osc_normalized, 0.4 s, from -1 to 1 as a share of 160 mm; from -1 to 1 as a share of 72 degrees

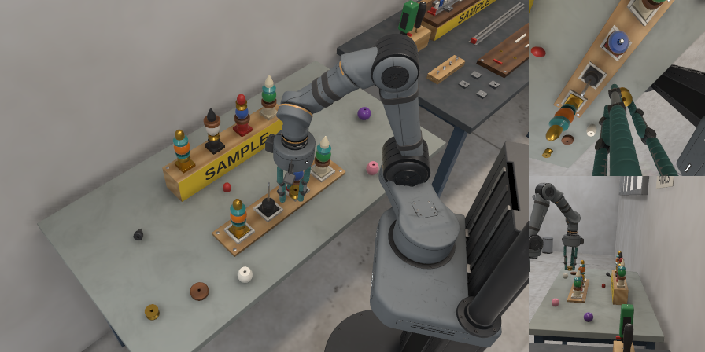R 390 -117 983, 0 1 -100, -69 -72 0, 40. Base. Camera 276 707 2027, 14 -63 -76, -98 -22 0

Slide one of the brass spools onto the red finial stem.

[0.034, -0.454, 0.168, 0.002, -0.007, 0.210, 0.45, 0.000, 0.000, 0.000]
